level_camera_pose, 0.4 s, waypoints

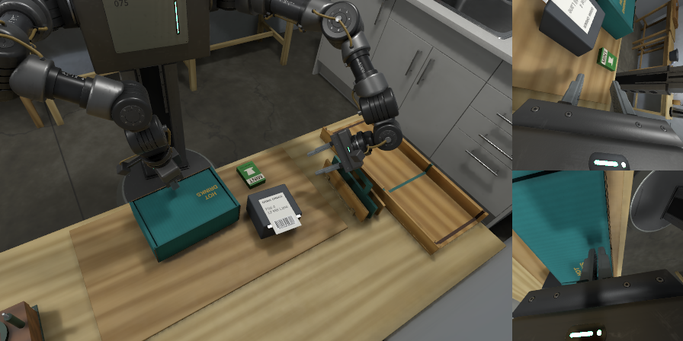R -155 751 543, 17 98 10, -61 3 80, 5. L 240 734 632, -77 64 1, -45 -54 71, 48. Base. Camera 871, 7 78 63, 100 -9 0
R461688386517598510439503580005 L560684408423564501455446571048 B500500500

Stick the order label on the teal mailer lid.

R459682396518598499409517538013 L560683408423564501455446571048
